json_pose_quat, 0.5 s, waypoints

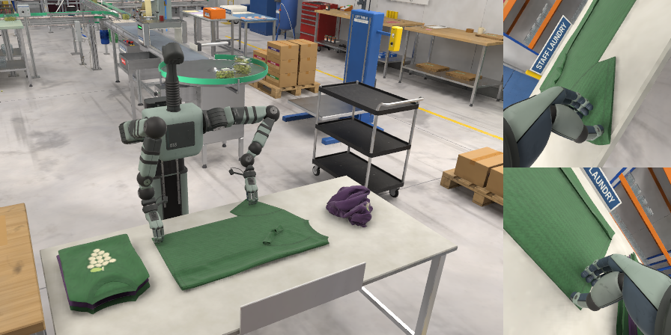R 435 -228 813, 0 -1 -100, 100 1 0, 30, tips 13 18 104, 18 60 105, 3 61 105, -10 62 102. L 330 271 813, 0 1 -100, -97 23 0, 30, tips 13 -17 105, 17 -60 105, 3 -60 105, -10 -62 102. Base. Camera 2031 -679 1925, -79 44 -43, 48 88 2
{"right": {"position": [0.435, -0.228, 0.813], "rotation": [0.005, 0.705, 0.710, -0.003], "gripper": 0.030, "thumb": [0.013, 0.018, 0.104], "index": [0.018, 0.060, 0.105], "middle": [0.003, 0.061, 0.105], "ring": [-0.010, 0.062, 0.102]}, "left": {"position": [0.330, 0.271, 0.813], "rotation": [0.001, -0.621, 0.784, 0.003], "gripper": 0.030, "thumb": [0.013, -0.017, 0.105], "index": [0.017, -0.060, 0.105], "middle": [0.003, -0.060, 0.105], "ring": [-0.010, -0.062, 0.102]}, "base": [0.000, 0.000, 0.000]}

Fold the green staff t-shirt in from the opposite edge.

{"right": {"position": [0.439, -0.227, 0.812], "rotation": [0.003, 0.704, 0.710, -0.006], "gripper": 0.015, "thumb": [0.013, 0.025, 0.104], "index": [0.018, 0.053, 0.105], "middle": [0.003, 0.053, 0.105], "ring": [-0.010, 0.052, 0.102]}, "left": {"position": [0.334, 0.270, 0.811], "rotation": [0.000, -0.620, 0.784, 0.004], "gripper": 0.016, "thumb": [0.012, -0.026, 0.104], "index": [0.017, -0.054, 0.105], "middle": [0.003, -0.053, 0.105], "ring": [-0.010, -0.054, 0.102]}}
